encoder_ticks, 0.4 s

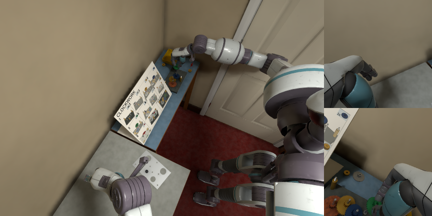R joints -7 54 18 109 45 -62 20, 532 -601 922, 2 -1 -100, 98 -21 2, 2, tips 21 42 153, 24 73 155, 9 56 79. L joints 82 66 -67 129 55 -80 61, 595 249 1149, 0 0 -100, -100 0 0, 119, tips 21 14 152, 30 -130 154, 6 -130 154. Torso joints 553. Base. Camera 403 280 1897, 12 -47 -88, -96 -28 2
1968,2667,2257,3289,2557,1345,2274,2,21,42,153,24,73,155,9,56,79,2976,2796,1282,3510,2673,1133,2744,119,21,14,152,30,-130,154,6,-130,154,553,0,0,2048

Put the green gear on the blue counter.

1927,2683,2331,3258,2619,1352,2217,0,22,52,151,25,65,152,9,56,79,2976,2796,1282,3510,2673,1132,2744,119,21,13,152,30,-130,154,6,-130,154,553,0,0,2048
